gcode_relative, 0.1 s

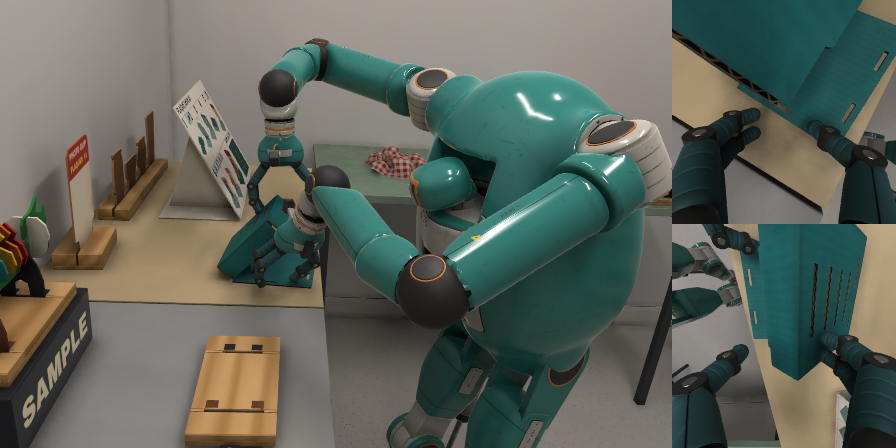R 334 -279 116, -6 3 -100, 90 -42 -7, 79, tips 0 -49 145, 12 47 146, -12 47 147. L 384 -149 26, 18 -44 -88, -98 -7 -17, 52, tips 0 35 145, 12 -34 147, -12 -34 146. Base. Camera 714 786 528, -40 -84 -37, -91 40 7

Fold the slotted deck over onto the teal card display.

T1 G91 G1 X0.0 Y0.0 Z0.0 A0.0 B0.0 C0.0 S78.1
T2 G91 G1 X0.0 Y0.0 Z0.0 A0.0 B0.0 C0.0 S60.4
T2 M100 (thumb) 0.0 -1.5 0.0
